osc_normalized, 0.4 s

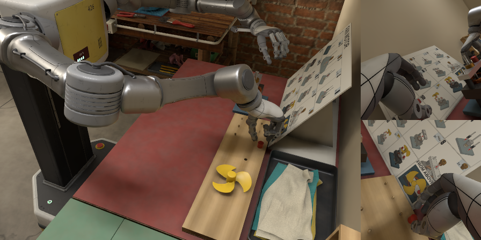R 736 -48 61, 0 0 -100, 84 54 0, 23, tips 15 31 134, 26 70 136, 7 70 135, -11 44 71. L 690 325 119, 45 -58 -69, -54 43 -72, 39, tips 14 -23 134, 25 -79 136, 7 -79 135, -11 -80 132. Base. Camera 785 -778 677, -30 72 -63, 92 39 1

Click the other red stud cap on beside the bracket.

[0.001, -0.002, -0.015, -0.003, 0.005, 0.002, 0.57, 0.000, 0.000, 0.000, 0.000, 0.000, 0.000, 0.000, 0.000, 0.000, 0.000, 0.000, 0.000, 0.000, 0.000, 0.000, 0.000, 0.000, 0.000, 0.24, 0.000, 0.000, 0.000, 0.000, 0.000, 0.000, 0.000, 0.000, 0.000, 0.000, 0.000, 0.000, 0.000, 0.000, 0.000]
